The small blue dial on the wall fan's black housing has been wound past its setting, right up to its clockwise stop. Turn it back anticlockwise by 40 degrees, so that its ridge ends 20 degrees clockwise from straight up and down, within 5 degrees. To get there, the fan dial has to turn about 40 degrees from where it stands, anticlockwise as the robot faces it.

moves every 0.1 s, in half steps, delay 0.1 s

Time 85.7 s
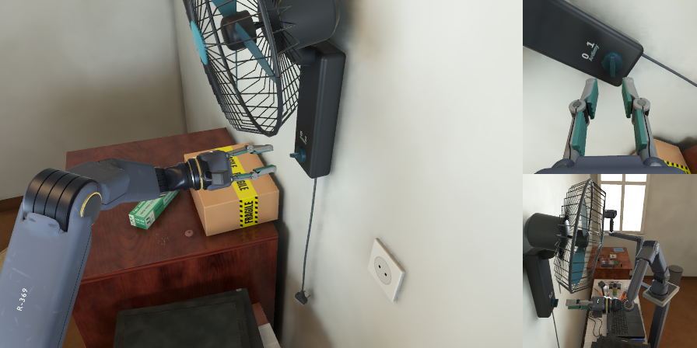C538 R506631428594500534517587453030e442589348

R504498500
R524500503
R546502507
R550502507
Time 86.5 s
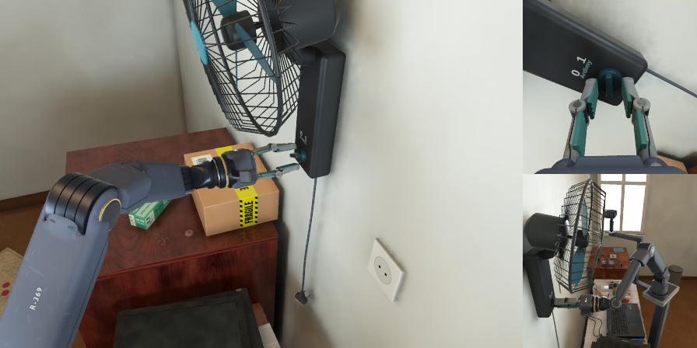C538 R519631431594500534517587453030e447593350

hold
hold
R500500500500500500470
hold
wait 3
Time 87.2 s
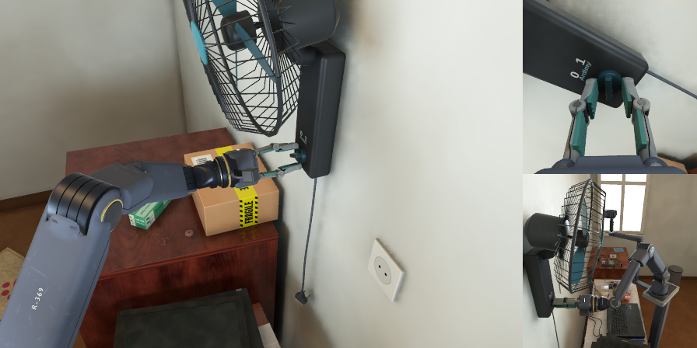C538 R519632431594500534517587453028e447593350

hold
hold
hold
hold
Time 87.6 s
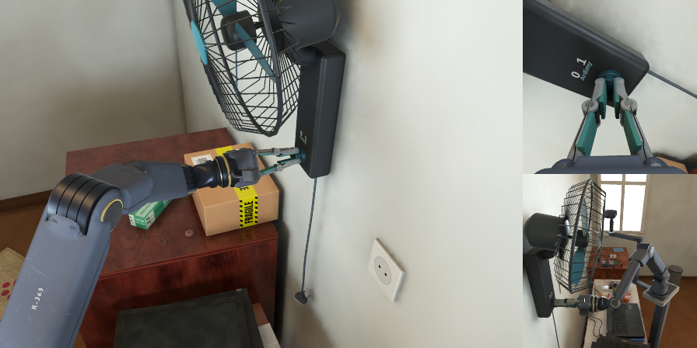C538 R519631431594500534517587453008e447593350

hold
hold
hold
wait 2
R500502500476500491500
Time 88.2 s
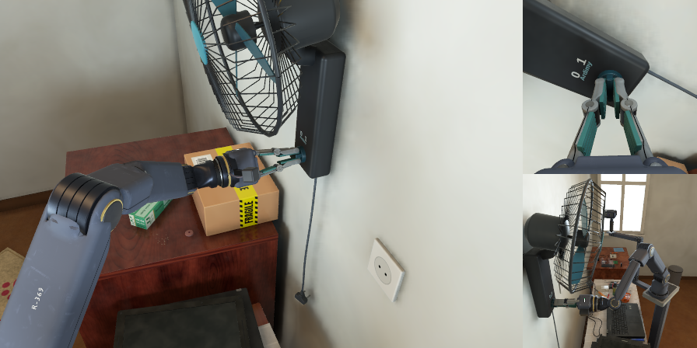C538 R519631431594500534517587453008e447593350

R500502500451500481500
R500502500437500476500
R500502500431500476500
R500502500439500479500
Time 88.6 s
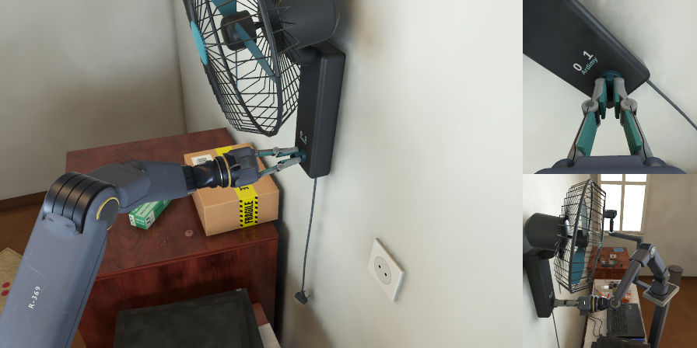C538 R519631431594500534527561426008e445593351

R500502500453500483500
R500502500474500491500
hold
hold
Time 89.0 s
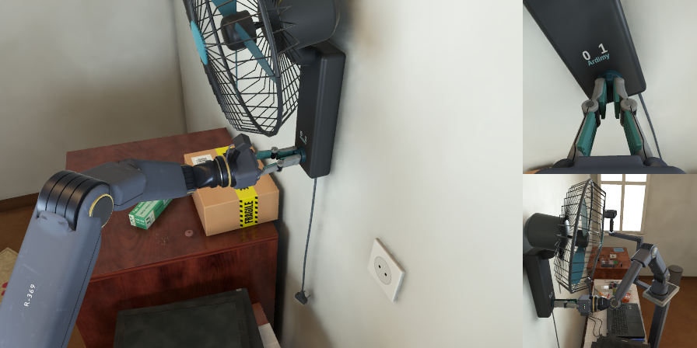C538 R519631431594500535532535412008e444593351

R500502500500500500516
hold
hold
hold
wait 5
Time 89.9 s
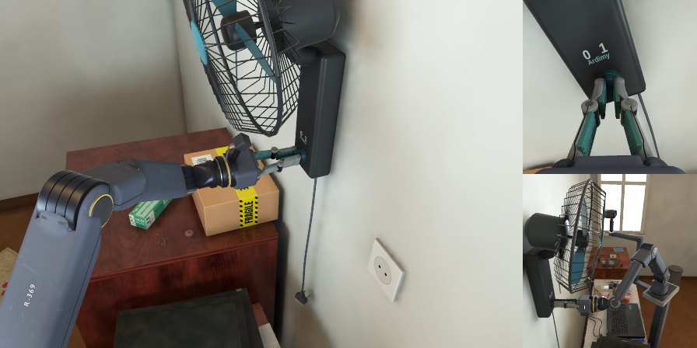C538 R519632431594500534532535412014e444593351

hold
R496500498500500500540
R480500493500500500540
R459498486500500500540
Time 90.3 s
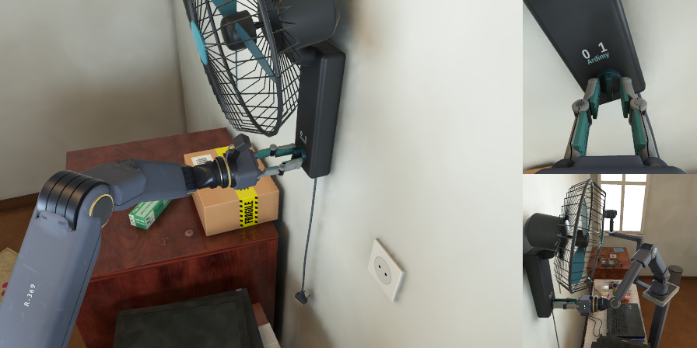C538 R519632430594500534532534412031e443592351

R437498478500500500540
R425500472500500500540
R427500474500500500540
R441500479500502500536
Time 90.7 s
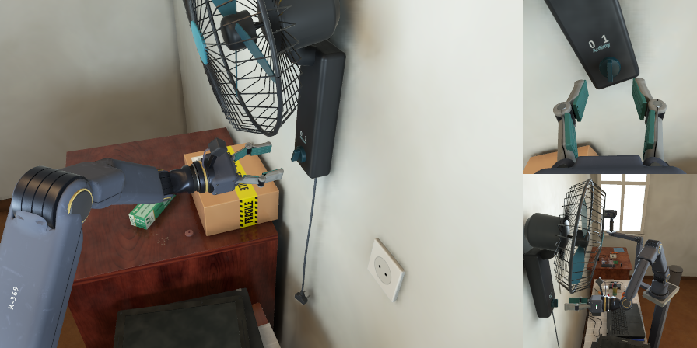C538 R504632425594500535533535412065e437587346

R467500486
R488500495
hold
hold
